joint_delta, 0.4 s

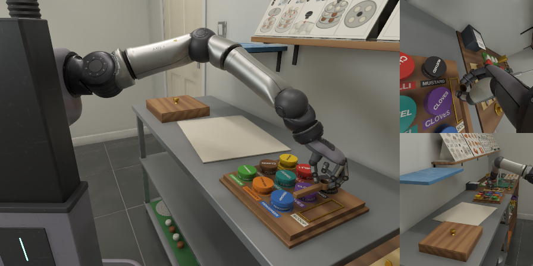R joints 144 67 -109 76 -92 34 136, -108 -715 87, 0 1 -100, -42 -91 -1, 17, tips 13 25 104, 20 53 105, 5 55 105, -8 36 47. Torso joints 709. Base. Camera -619 -427 416, 92 1 -38, 1 -100 0

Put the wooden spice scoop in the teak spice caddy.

R493599497365488502558485t500507498i500496499m500497499r500500500 B500500500
